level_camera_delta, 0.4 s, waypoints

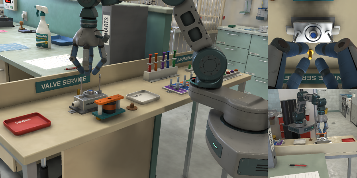R -151 298 1044, 0 100 0, -100 0 0, 25, tips 0 -23 157, 21 0 156, 0 21 156, -20 0 157. Base. Camera 439, 2 33 94, 100 -6 0

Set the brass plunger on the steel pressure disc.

R459546551500500500498t500501500i501500502m500501501r498500501 B500500500
